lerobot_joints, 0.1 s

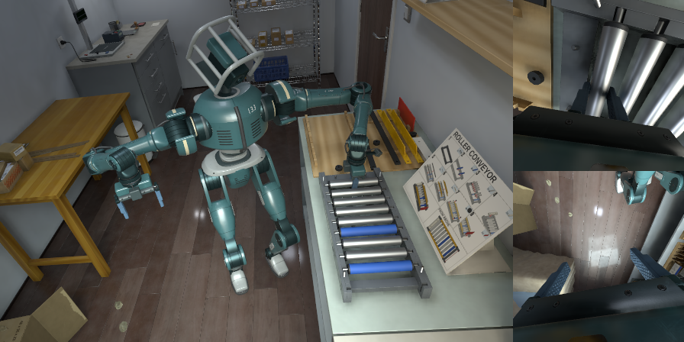R joints 136 100 -111 126 -81 113 -150, 279 -420 202, 0 0 -100, 0 100 0, 110. L joints 86 74 -95 113 -92 91 107, 368 363 61, -14 6 -99, 92 -37 -15, 31. Torso joints 343. Base. Camera 1250 -288 972, -76 22 -61, 37 92 -12
{"right_j1.pos": 135.8, "right_j2.pos": 100.0, "right_j3.pos": -111.4, "right_j4.pos": 126.3, "right_j5.pos": -81.4, "right_j6.pos": 113.5, "right_j7.pos": -150.5, "right_grip.pos": 100, "left_j1.pos": 86.0, "left_j2.pos": 74.0, "left_j3.pos": -95.1, "left_j4.pos": 112.8, "left_j5.pos": -92.3, "left_j6.pos": 90.7, "left_j7.pos": 106.9, "left_grip.pos": 28, "t1.pos": 343.0, "forward.pos": 0.0, "left.pos": 0.0, "turn_left.pos": 0.0}

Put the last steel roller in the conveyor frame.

{"right_j1.pos": 135.8, "right_j2.pos": 100.0, "right_j3.pos": -111.5, "right_j4.pos": 126.3, "right_j5.pos": -81.4, "right_j6.pos": 113.4, "right_j7.pos": -150.5, "right_grip.pos": 100, "left_j1.pos": 87.2, "left_j2.pos": 73.8, "left_j3.pos": -97.9, "left_j4.pos": 112.7, "left_j5.pos": -92.9, "left_j6.pos": 88.8, "left_j7.pos": 107.0, "left_grip.pos": 0, "t1.pos": 343.4, "forward.pos": 0.1, "left.pos": -0.1, "turn_left.pos": 0.0}
